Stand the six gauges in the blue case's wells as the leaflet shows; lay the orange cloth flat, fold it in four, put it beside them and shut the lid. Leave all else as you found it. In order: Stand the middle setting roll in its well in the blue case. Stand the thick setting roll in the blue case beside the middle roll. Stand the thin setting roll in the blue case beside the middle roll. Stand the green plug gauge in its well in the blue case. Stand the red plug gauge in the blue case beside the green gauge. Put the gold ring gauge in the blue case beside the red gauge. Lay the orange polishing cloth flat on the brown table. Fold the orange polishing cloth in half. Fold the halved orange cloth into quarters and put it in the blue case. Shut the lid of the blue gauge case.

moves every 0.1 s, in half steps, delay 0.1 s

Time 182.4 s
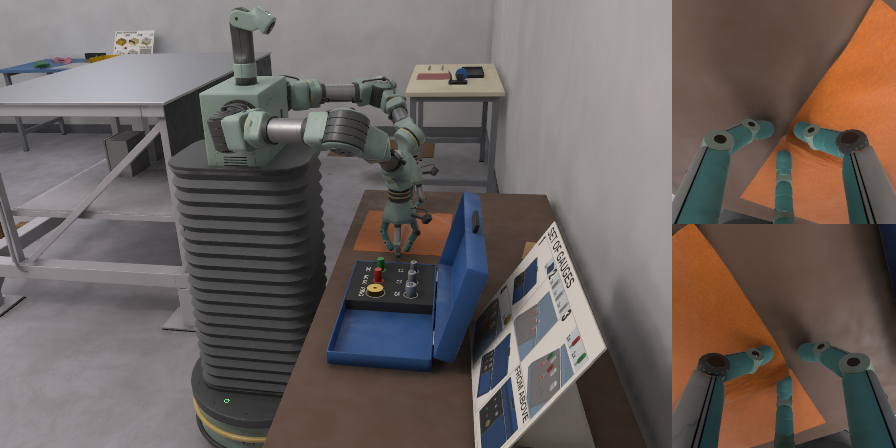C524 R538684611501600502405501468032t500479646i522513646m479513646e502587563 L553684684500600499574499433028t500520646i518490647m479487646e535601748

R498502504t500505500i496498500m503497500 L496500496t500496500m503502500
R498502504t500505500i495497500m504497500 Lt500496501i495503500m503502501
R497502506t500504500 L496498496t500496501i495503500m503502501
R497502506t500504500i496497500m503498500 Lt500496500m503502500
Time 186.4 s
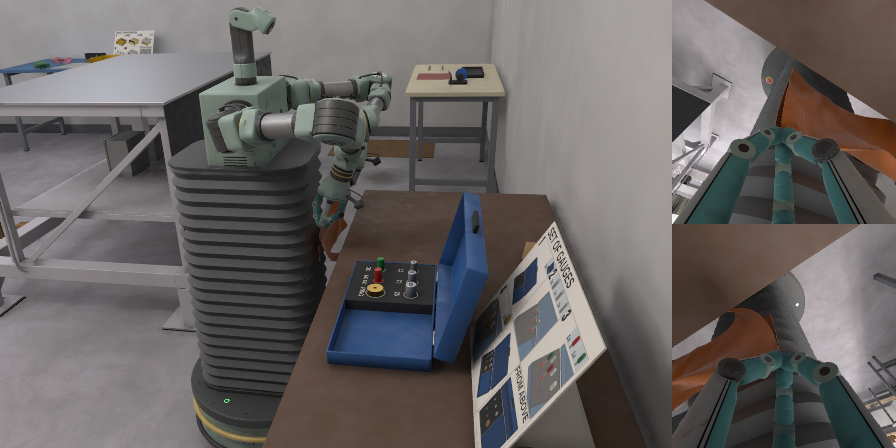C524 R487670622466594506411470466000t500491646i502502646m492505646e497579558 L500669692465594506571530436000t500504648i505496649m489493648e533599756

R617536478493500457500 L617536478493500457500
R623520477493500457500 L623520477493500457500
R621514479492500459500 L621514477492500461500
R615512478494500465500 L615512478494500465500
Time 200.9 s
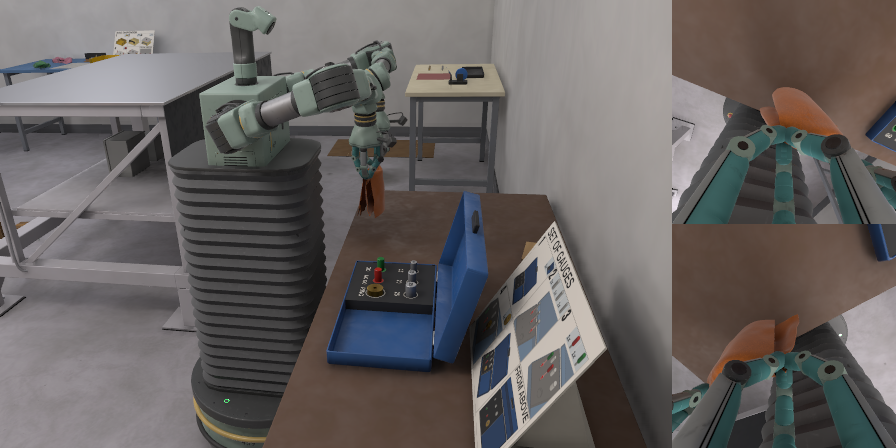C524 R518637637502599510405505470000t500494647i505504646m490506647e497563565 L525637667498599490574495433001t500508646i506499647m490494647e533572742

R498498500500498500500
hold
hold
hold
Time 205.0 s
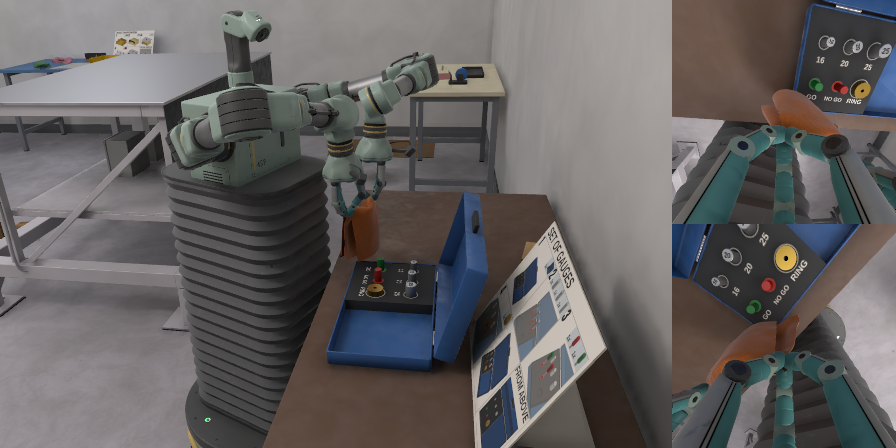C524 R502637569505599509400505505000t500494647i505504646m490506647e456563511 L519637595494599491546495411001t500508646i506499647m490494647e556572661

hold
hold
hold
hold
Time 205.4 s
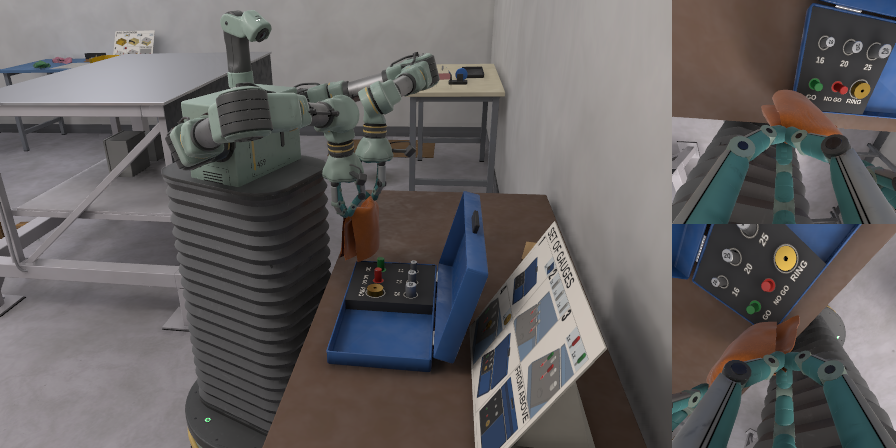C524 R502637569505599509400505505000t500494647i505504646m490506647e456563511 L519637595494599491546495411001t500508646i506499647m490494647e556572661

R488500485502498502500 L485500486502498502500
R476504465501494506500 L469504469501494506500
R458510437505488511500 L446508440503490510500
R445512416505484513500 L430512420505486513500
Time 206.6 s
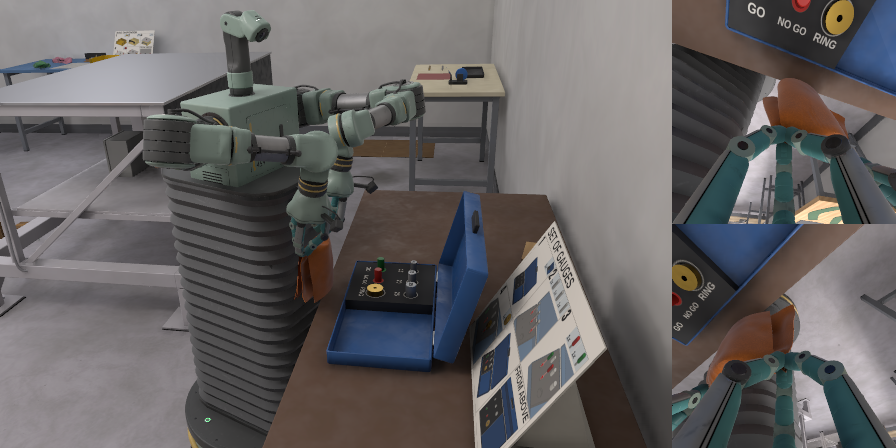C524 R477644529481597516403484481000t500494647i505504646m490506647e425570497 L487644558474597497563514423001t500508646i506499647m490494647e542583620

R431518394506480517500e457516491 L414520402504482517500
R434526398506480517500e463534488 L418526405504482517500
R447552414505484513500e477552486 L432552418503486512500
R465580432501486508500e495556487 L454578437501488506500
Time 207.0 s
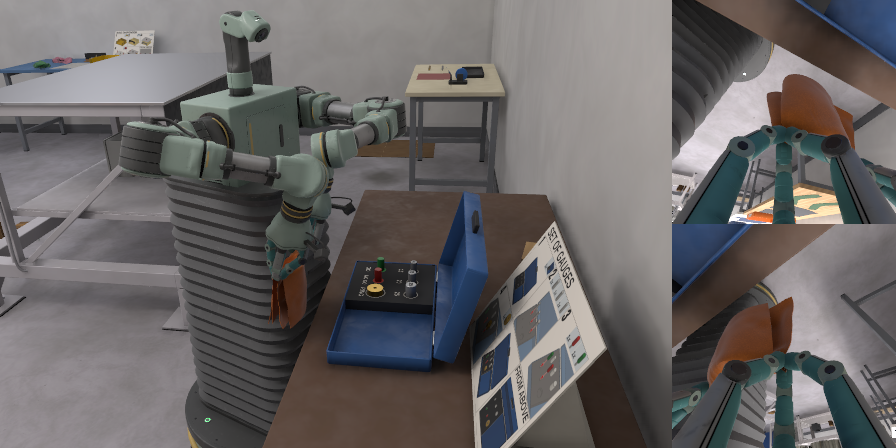C524 R465648511470594518408476469000t500494647i505504646m490506647e416573495 L472648540465594497569524431001t500508646i505499647m490494647e529590605

R500600458498492496500 L494600461498492496500
R533602477496496485500 L530602479496496485500
R568572487493500471500 L568572487493498471500
R590536487490502461500 L588536487492498461500
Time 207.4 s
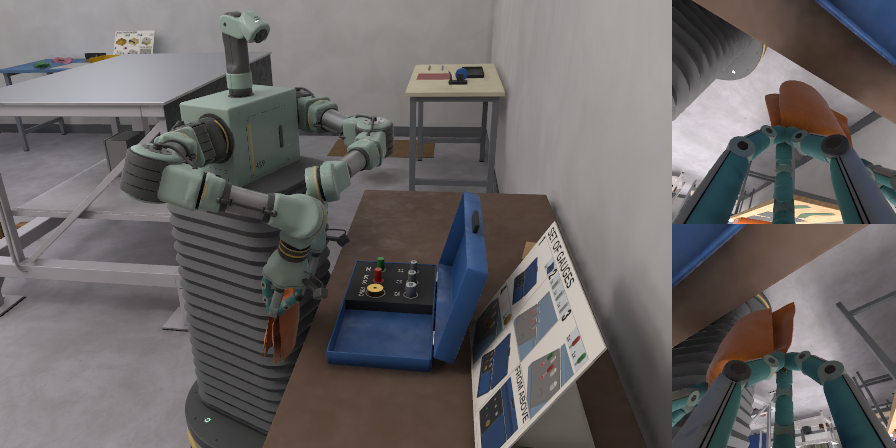C524 R466665502472595516409479465000t500494647i505504646m490506647e416583493 L472665532468595496572521434001t500508646i505499647m490494647e521600599

R602506485491502455500 L602506485491496455500
R604494483491502453500 L604496483491496455500
R609496481491502453500 L608496483491498455500
R611500482491504453500 L613500482491498455500
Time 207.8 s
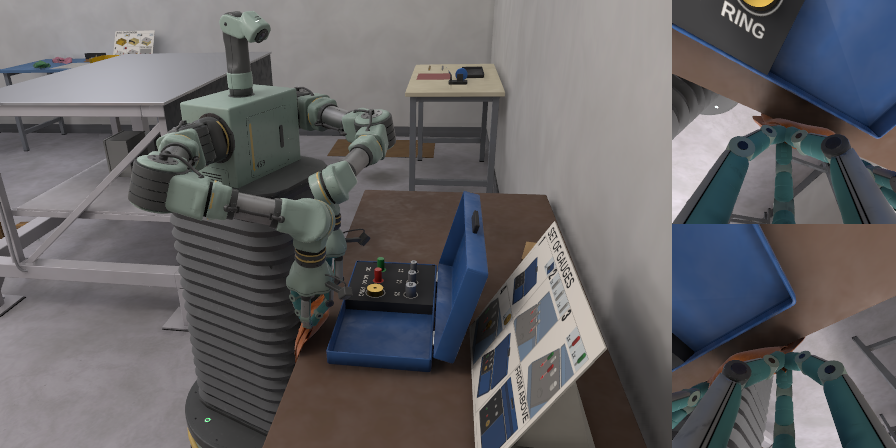C524 R484668499497599511406501467000t500494647i505504646m490506647e418588492 L490668529494599491576499435001t500508646i506499647m490494647e521596599

R615508482491504455500 L615508482491498455500
R613516482492502459500 L613514482492498459500
R606522483492502463500 L606520483494498463500
R600526485493502469500 L600524485493498469500
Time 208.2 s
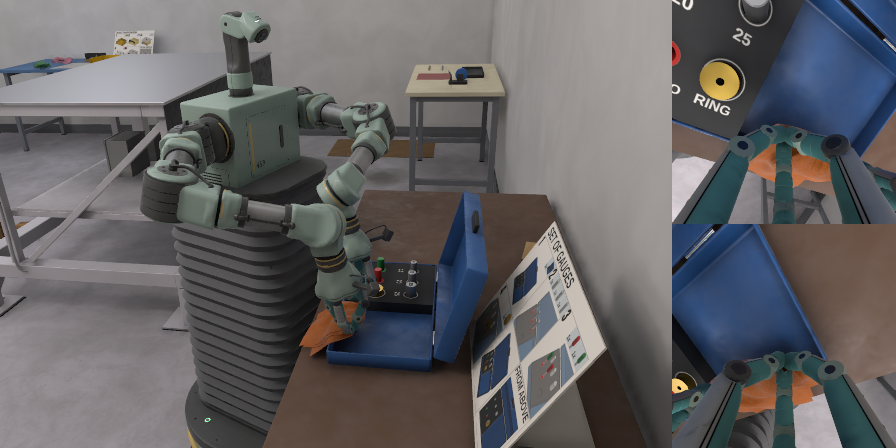C524 R507670495525597506409526468000t500494647i505504646m490506647e424594493 L513670525522597486573474436001t500508646i506500647m490494647e520592598

R594528484495502473500 L594528486495498475500
R590528485496500479500 L588528485494500479500
R576524488496500483500 L576526488496500483500
R559518492498500486500 L559520492498500486500
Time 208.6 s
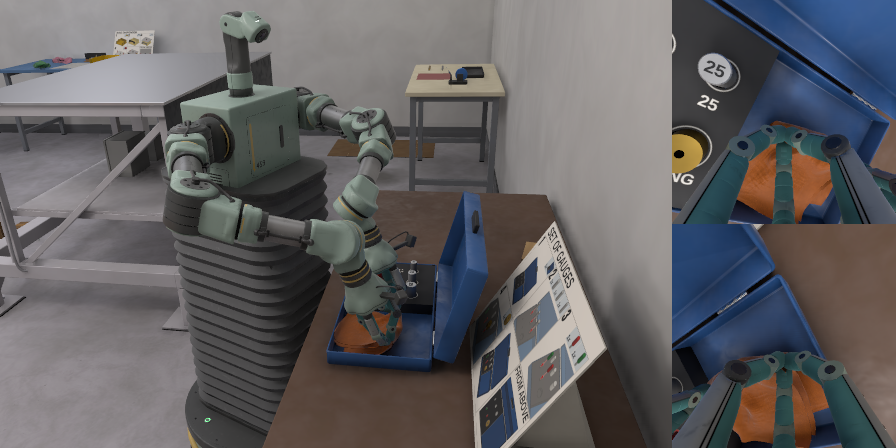C524 R522675492537593504412536468000t500494647i505504646m490506647e431600494 L528675522533593483569464438001t500508646i506500647m490494647e520595598

R533510495 L534510498
hold
hold
L498496504498500500500
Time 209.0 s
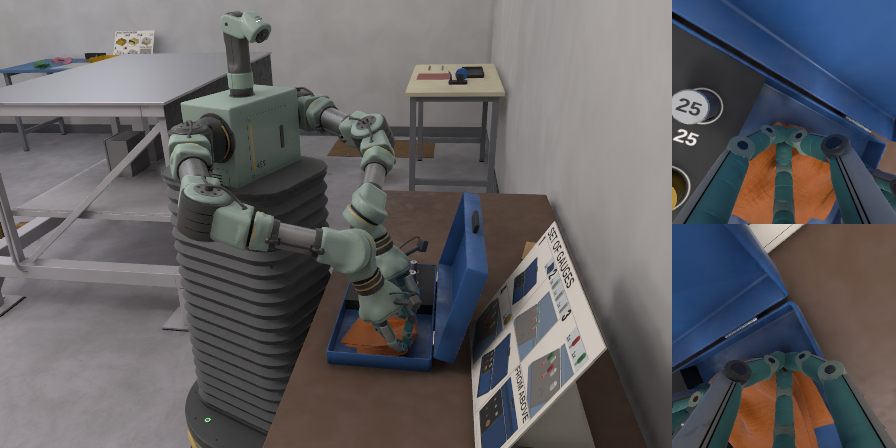C524 R528677491542591503414540468000t500494647i505504646m490506647e436603495 L534677521538591483568460438001t500508646i506500647m490494647e519599597

hold
hold
hold
hold
R499496506
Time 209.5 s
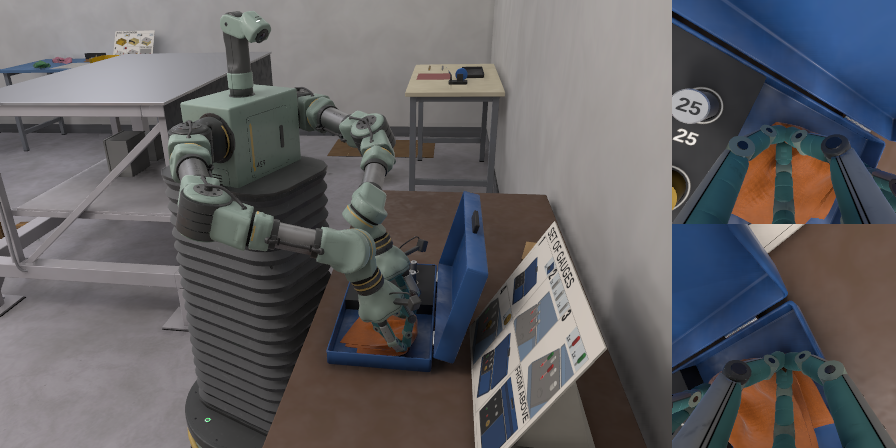C524 R528677491542591503414540468000t500494647i505504646m490506647e435603495 L534677521538591482568460438001t500508646i506500647m490494647e519599598

L499496506
hold
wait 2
R506496503498500496500 L504498502498500496500
R514496501497502492500 L510498501499500492500
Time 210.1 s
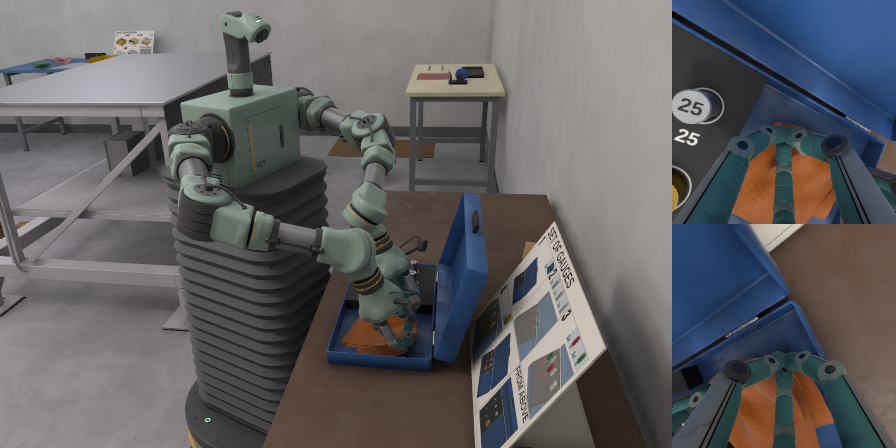C524 R528677491542591503414540468000t500494647i505504646m490506647e436603495 L534677521538591482568460438001t500508646i506500647m490494647e520599598

R520498500497502490500 L514500501497500490500
R522498498495502487500 L514500501497498488500
R522498498497500488500 L514500501497498488500
R520498500497500488500 L512498501497498490500e492522495
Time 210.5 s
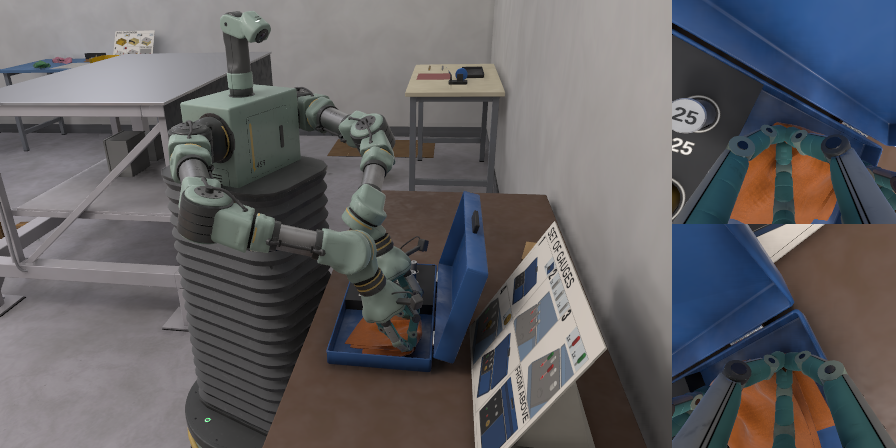C524 R532677490547588501417545468000t500494647i505504646m490506647e436605496 L537677521544588481565455439001t500508646i506500647m490494647e519599597

R514498499 L508498503499500494500e496518500
hold
hold
hold
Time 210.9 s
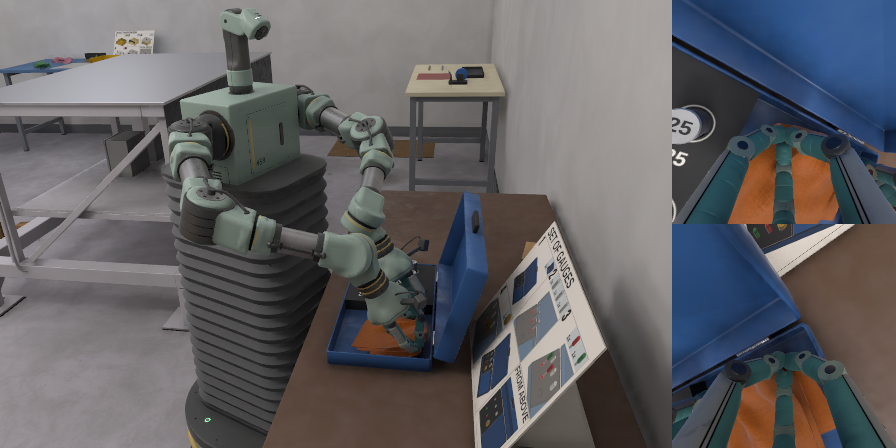C524 R534677490551586500419548467000t500494647i505504646m490506647e437605496 L538677520547586481564452440001t500508646i506500647m490494647e519600597

hold
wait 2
R500496504t500515491i484490488m520488486 L500496504t500487492i479509485m519511487
Rt500504496i495496495m509494493 Lt500497496i492502492m509505493
Rt500489499i510504500m496502498 Lt500510500i507493498m495497499
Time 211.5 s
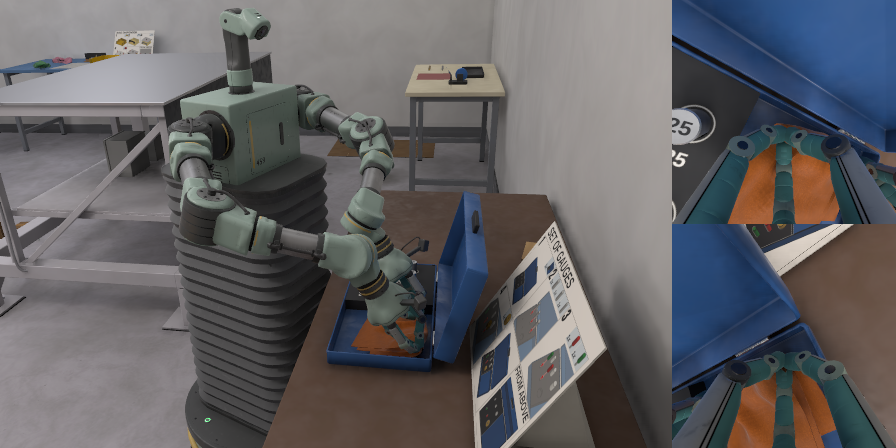C524 R534678490551586500419548467000t500494647i505504646m490506647e437605496 L538678520547586481564452439001t500508646i506500647m490494647e519600597

Rt500485499i516508501m490505499 Lt500515501i514489499m489494500
Rt500482500i517510502m489507500 Lt500516502i516488501m487494501
Rt500489501i511506502m491505502 Lt500509501i511492501m491495501
Rt500496501i504502501m496502501 Lt500503500i504497501m497498501
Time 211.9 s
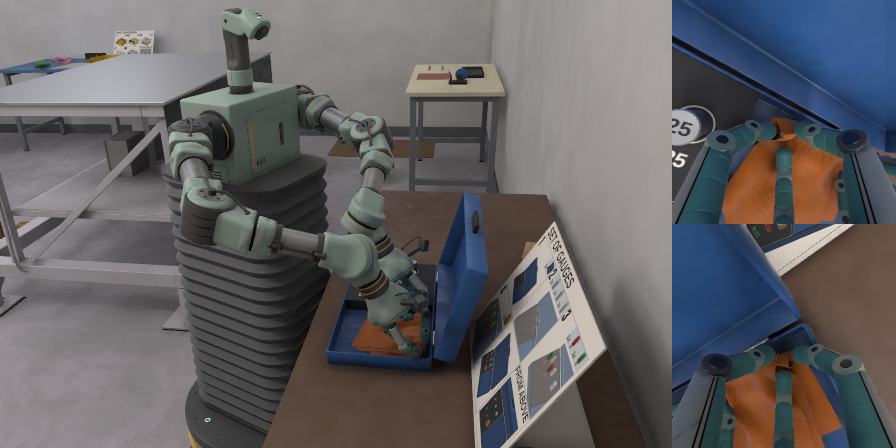C524 R534677490551586500419548467027t500478646i519511646m481511646e437605496 L538677520547586481564452439028t500523647i518490646m481489646e519600597

hold
R496492502500500502500 L499492506t500499500
R490480497500500504500i501501500 L501480510500500504500
R481462490501500508500 L500462520501500508500
R471442485502500514500 L493442529503500512500
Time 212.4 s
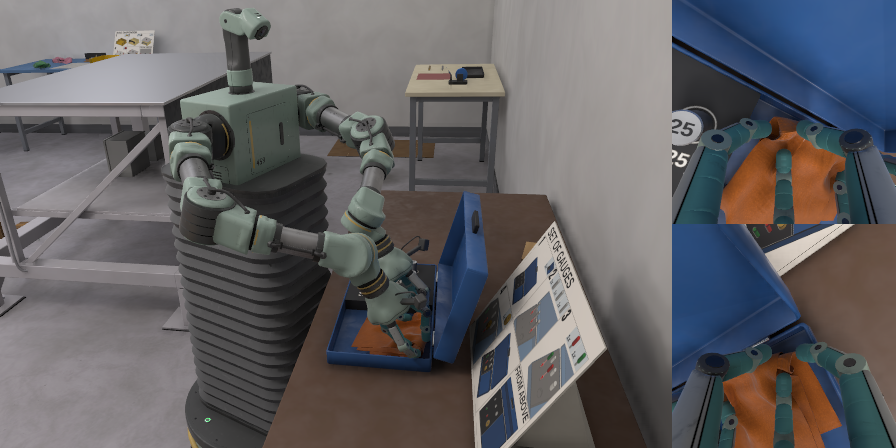C524 R533676489550587500418547467031t500477647i520512647m479512647e436604496 L538676521546587481564453439031t500523647i520488647m480488647e521598599

R463430484502498516500 L480428536502500514500
R453424487502498518500 L466424537504500519500
R449432493504498519500i499500500 L458430532504502519500
R454444497502500516500 L459446522502502514500
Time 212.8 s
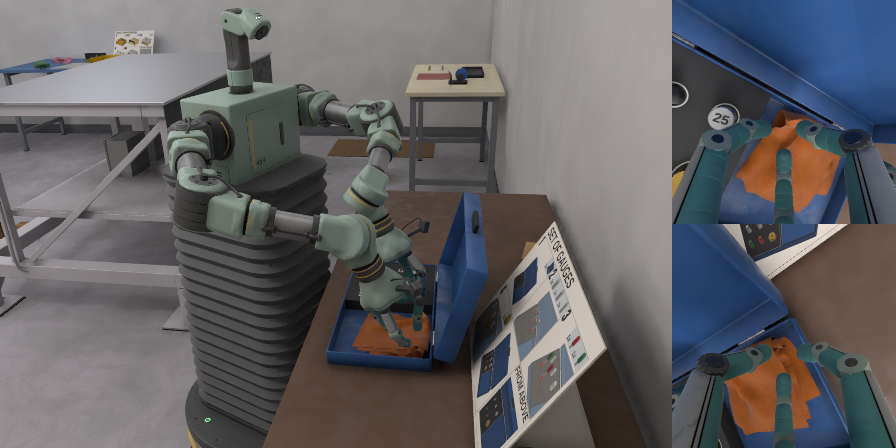C524 R527665486541591502414540467032t500477647i521512646m479512647e433595494 L535665526538591482568460439031t500523647i520488647m480488647e527588603

R466464502503500512500 L468464515503500510500
R482480502
L493490505
hold
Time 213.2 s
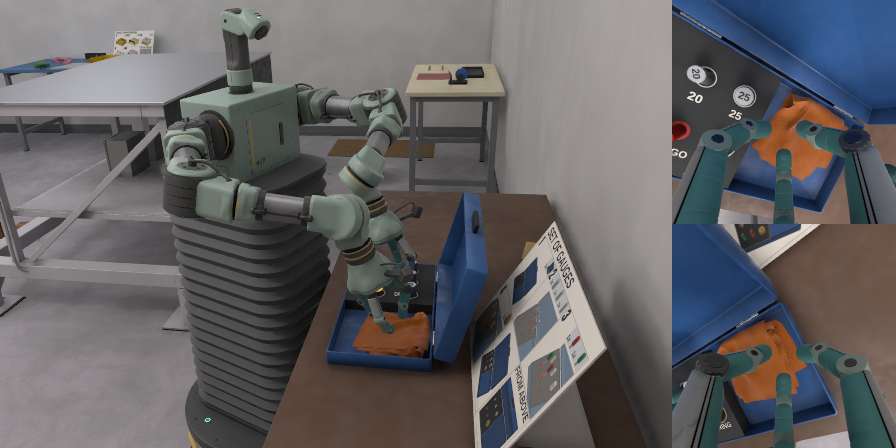C524 R521659486535593503412535468031t500477647i520512646m479512647e431592494 L530659528532593484570465438031t500523647i520488647m480488647e527584604

L500496504
hold
Rt500492500i507503500m494504500
Rt500484500i514508500m487508500
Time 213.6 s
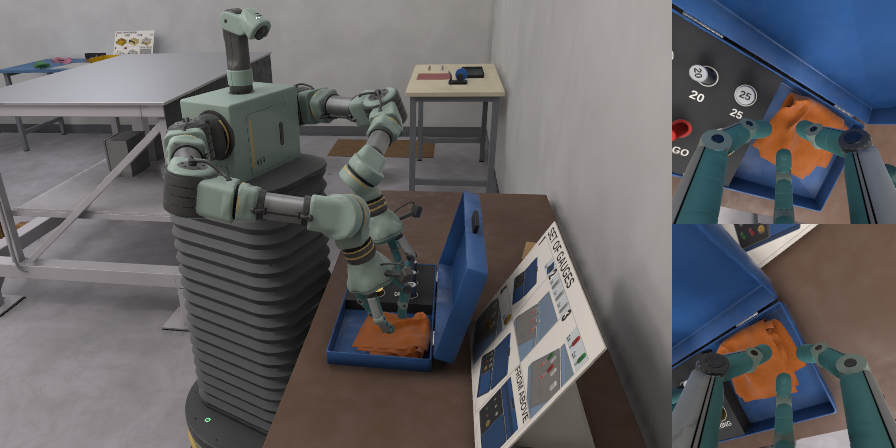C524 R521659486535594503412534468031t500477647i520512646m479512647e431591494 L530659529532593484570465438031t500523647i520488647m480488647e527584604

Rt500478500i520511500m481511500
hold
hold
hold
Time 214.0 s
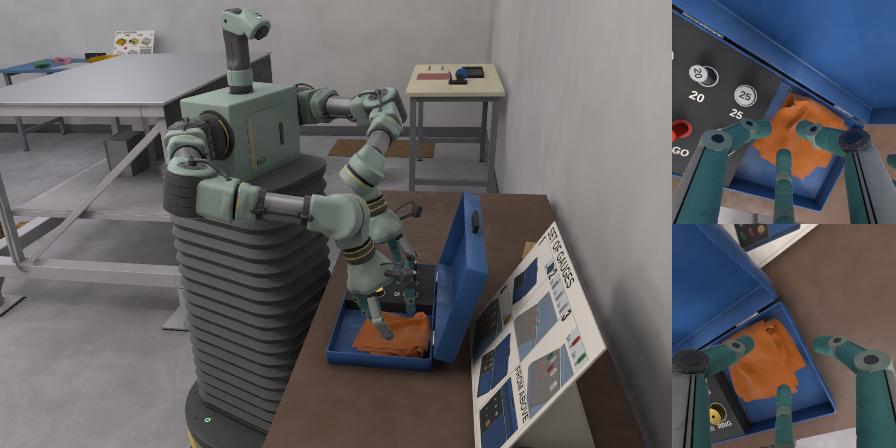C524 R521659486535594503412534468075t500454647i539523647m461522647e431591494 L530659529532593484570465438031t500523647i520488647m480488647e527584604

Rm498501500
hold
R500498504498498500500 L496500502498498502500
R501502506494494499500 L490504497493494505500
R503508508488486499500 L483510490489488509500
R505514511482478498500 L476518483484480514500
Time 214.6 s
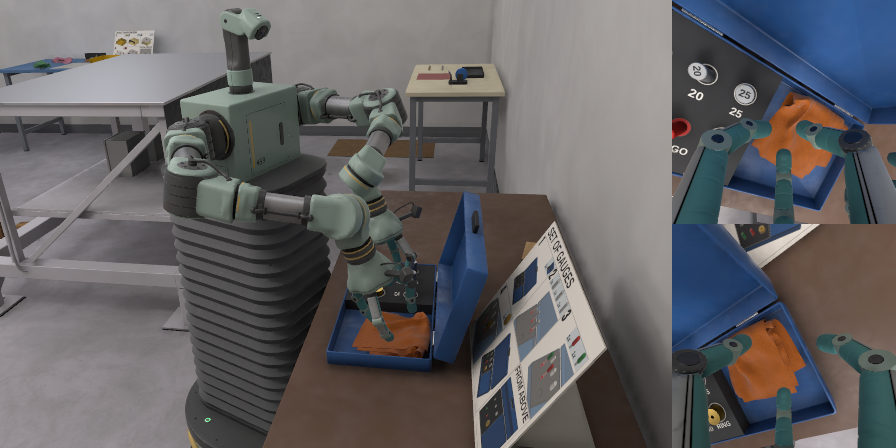C524 R521660486535594503412534467077t500454647i540523646m460523647e431592494 L529660528531593483571465439031t500523647i520488647m480488647e527585604

R505520511478474498500 L468524477480476518500
R507524513476470495500 L463528472478472522500
R507524513476468495500 L461530472476470522500
R507526513474468495500 L459530471475468524500
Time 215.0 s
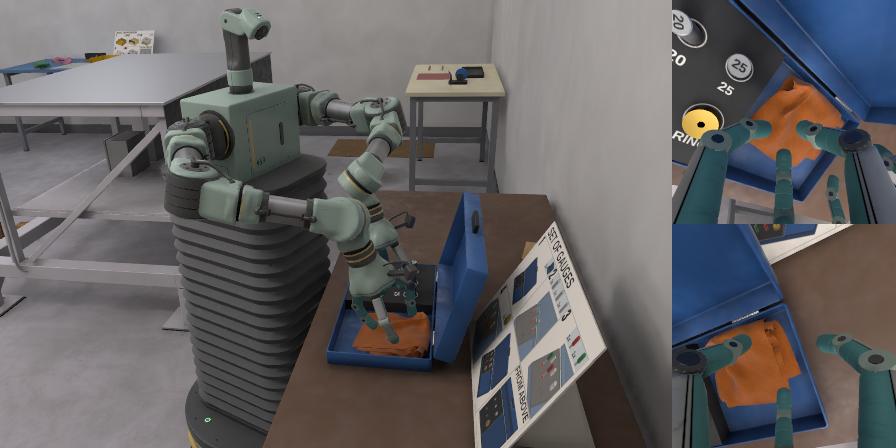C524 R522663487537593497419530451077t500454647i540523646m460523647e432592494 L524664524525594477582467453031t500523647i520488647m480488647e527591604

R507524513474470497500 L461532474476470522500
R507524513474470497500 L463530474476470522500
R507524511478472498500 L466530476478474520500
R505528511482478498500 L472532481482478516500
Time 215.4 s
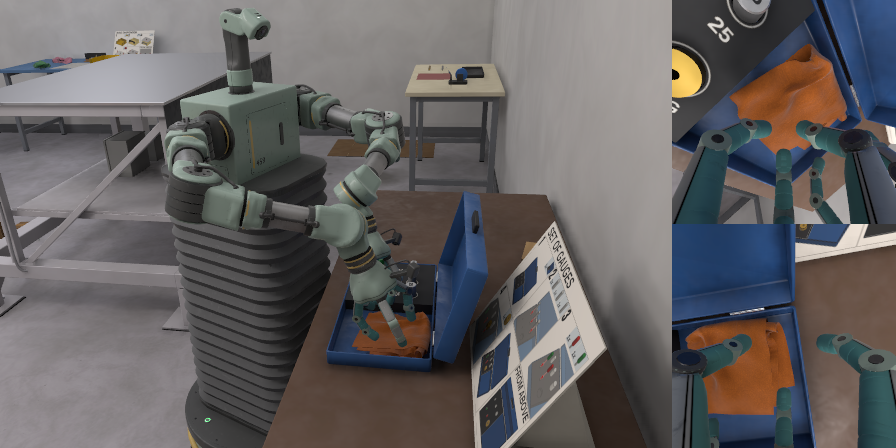C524 R524668488540591490430523432077t500454647i540523646m460523647e432594494 L517670518517593468593473474031t500523647i520488647m480488647e527599603

R503530508488484499500 L481534488489486511500
R501530506 L488532495
R500530504 L496530502
R498528502 L498528504498500500500
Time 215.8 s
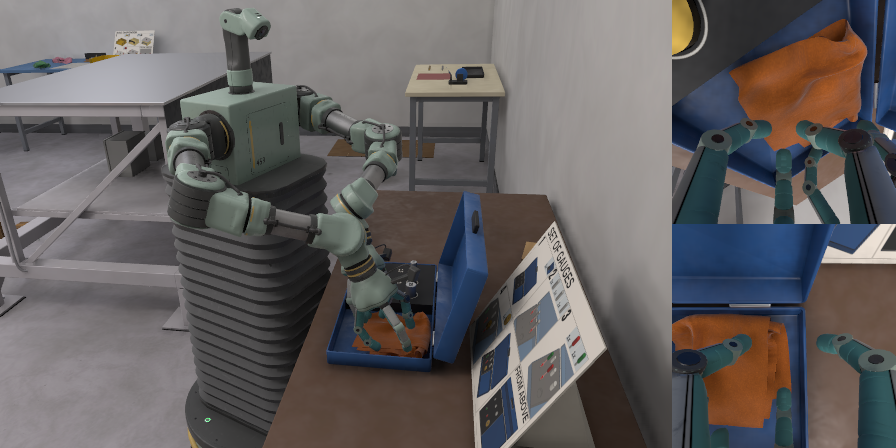C524 R525674489542590487439517423077t500454647i540523646m460523647e434598495 L513676515514591462597479486031t500523647i520488647m480488647e526608603

R498524502 L500522504
L500512504
R500502504
hold
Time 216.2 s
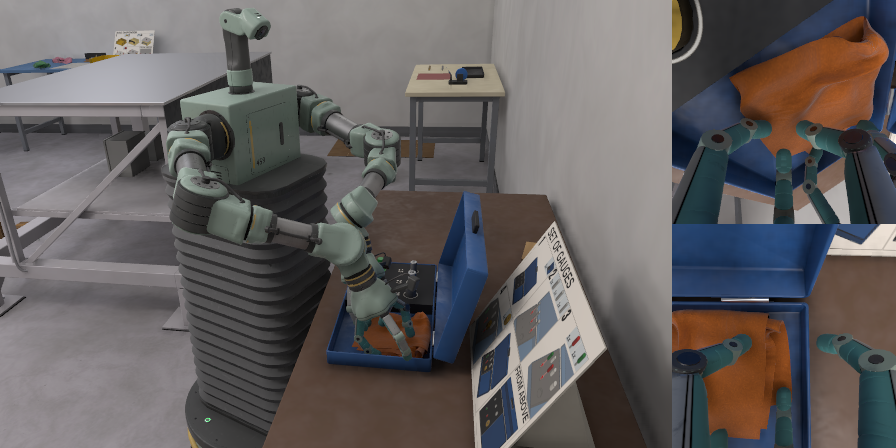C524 R525678489542590487439517423077t500454647i540523646m461523646e434599495 L513680515514591461597479486031t500523647i520488647m480488647e525610603

Rm498501500
hold
Rm497501501 Li501500501
Rm497502501 Li502499501
L500498502
Rm496502501 L500500502
R496500504
R491500505
R483502506 Li503499501
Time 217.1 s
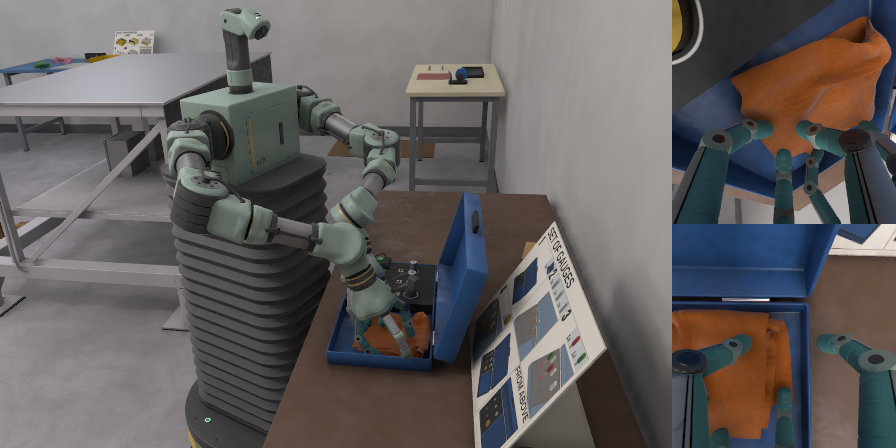C524 R525678489542590487439517423077t500454647i540523646m461523646e434599495 L513680515514591461597479486030t500523647i519489646m480488647e525610603

R479500508m495502501
R475500509
R473500509m494503501 Li504498501
R473502509m494503500
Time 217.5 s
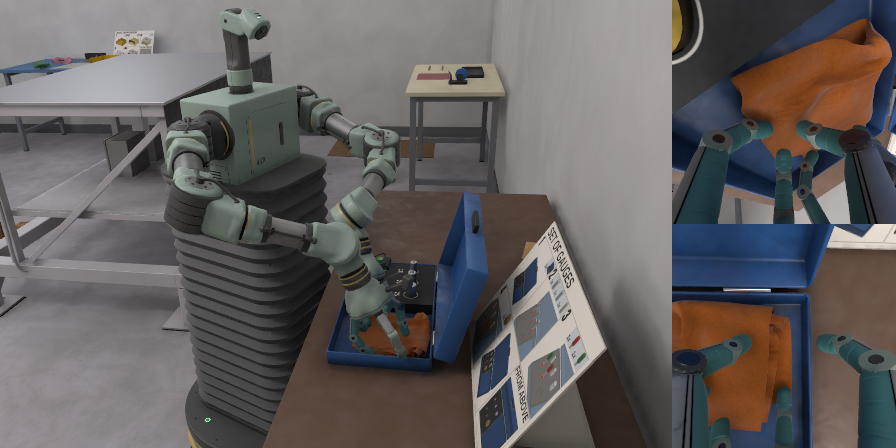C524 R522678490542590487439517423076t500454647i540523646m461523647e432599494 L513680515514591461597479486030t500523647i519489646m480488647e525610603

R477502508m493503500
R483502506
hold
Rm493504501 Li504498502
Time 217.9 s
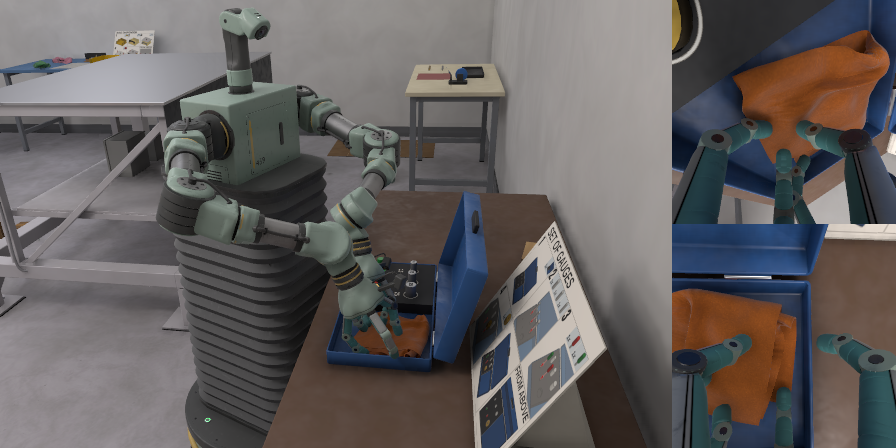C524 R518678491542590487439518423077t500454647i540523646m460523646e428599493 L513680515514591461597479486031t500523647i520489646m480488647e525610603

hold
Rm493504501
hold
R491502505m493504501
R485502506m492504501 Li505497502
R481502508
R481502510
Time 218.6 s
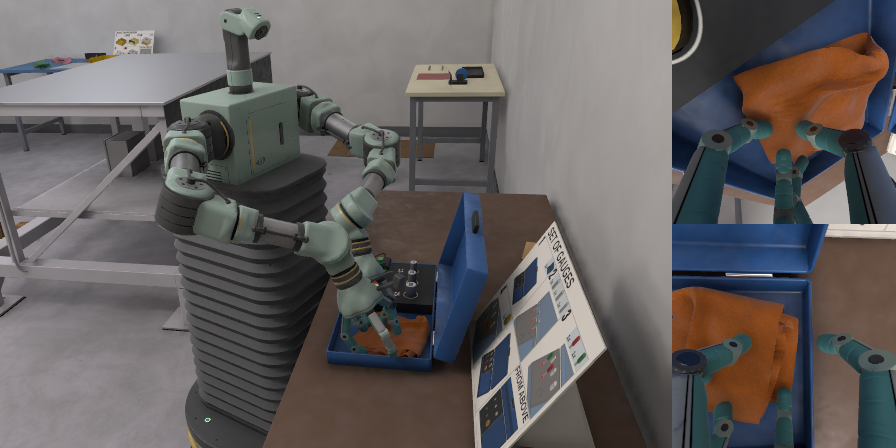C524 R518678491542590487439517423077t500454647i540523646m460523647e427599493 L513680515514591461597479486031t500523647i520489646m480488647e525610603

R485496508 L500496502
R489486505 L500490504
R496470504m493503500 L497472510
R502454502e502476498 L496450518
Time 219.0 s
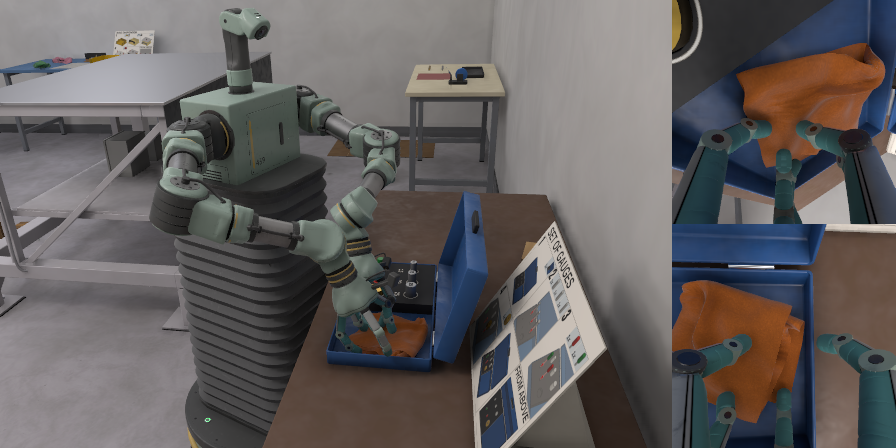C524 R515677492542590487439517423079t500454647i540523646m457525647e425598493 L513680515514591461597479486031t500523647i521488647m480488647e525610603

R506444503m502499499 L496430522i501500500
R504446502m506497499 L495422524i497502499
R504460504 L496440518
Rm504498500
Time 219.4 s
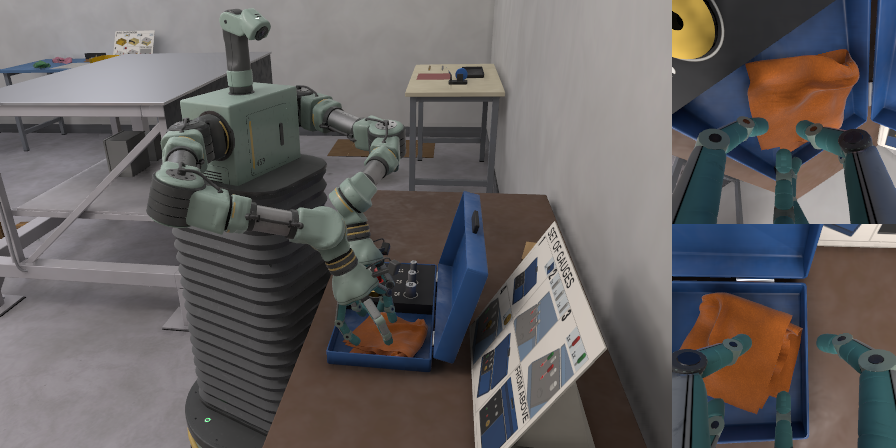C524 R516669492542590487439517423081t500454647i540523646m455525647e425594493 L513670517514591461597479486033t500523647i524487648m480488647e529603605

R500492502 Li498501499
hold
hold
R503480506502506500500t500503500i497498500m503499500 L499494524502502500500
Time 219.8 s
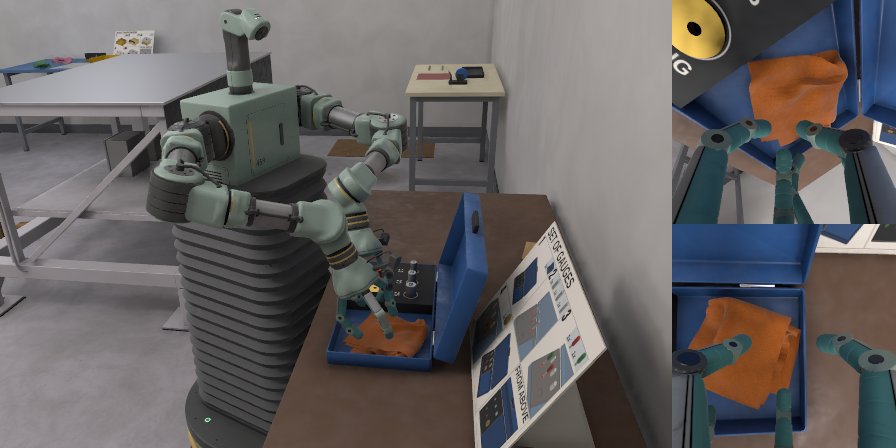C524 R516667492542590487439518423078t500454647i540523646m459523646e424593493 L512667518514591461597479486031t500523647i521488647m480488647e530600606

R509462513504514500500t500512500i490494500m510495500 L503490547506506501500
R518434520510526501500t500512500i490494500m510494500 L508484579510510501500
R524416525514534501500t500512500i490494500m510494500 L511482602512514501500
R529400527516538502500t500513500i490494500m510494500 L513480620514518501500
